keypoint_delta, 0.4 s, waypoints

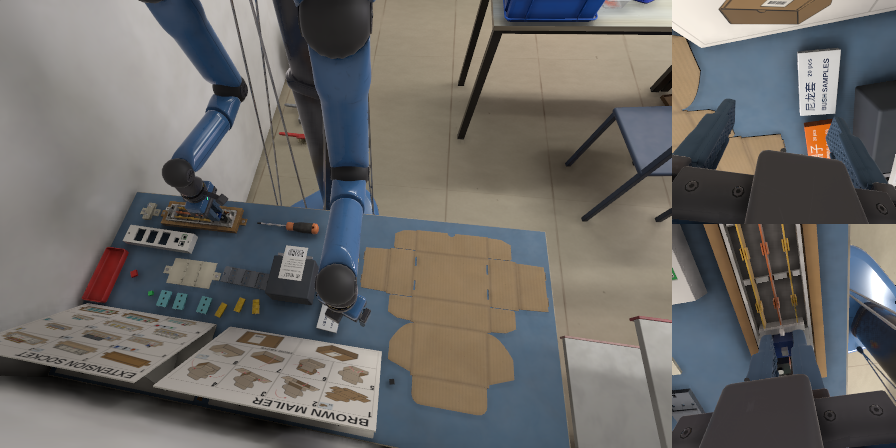R -472 878 489, 0 100 0, 16 0 99, 19. L -60 814 169, 0 100 0, -87 0 50, 94. Base. Camera 921, -9 89 44, 99 10 0

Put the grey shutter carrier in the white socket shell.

R500501500498501485502500515 L500500500 B500500500
